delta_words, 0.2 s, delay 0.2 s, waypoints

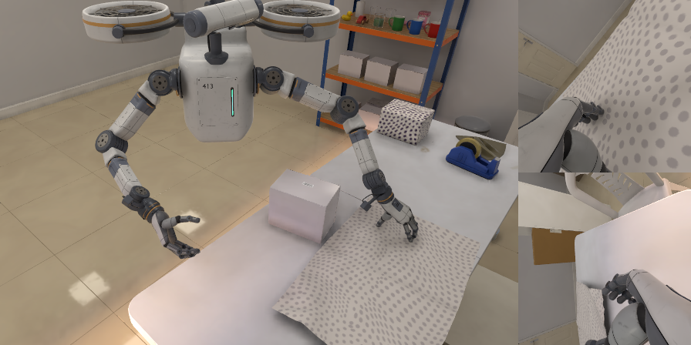R -170 771 801, 98 -13 -17, -3 71 -71, 70, tips 15 5 124, 21 89 125, 4 89 125, -13 90 122, -28 92 108. L 498 941 1013, 12 98 15, -81 1 59, 96, tips 15 12 123, 21 -106 124, 4 -106 126, -13 -107 122, -28 -103 103. Camera 1694, 1 57 82, 100 -2 0

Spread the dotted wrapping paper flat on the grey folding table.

R right 83 up 61 away 50 tipnear 14 ccw 23 open 1t500500500i500500500m500499500r500499500l500499500 L right 26 down 1 away 48 tipaway 1 ccw 1 close 1t500500500i500500499m500500499r500501500l500499499
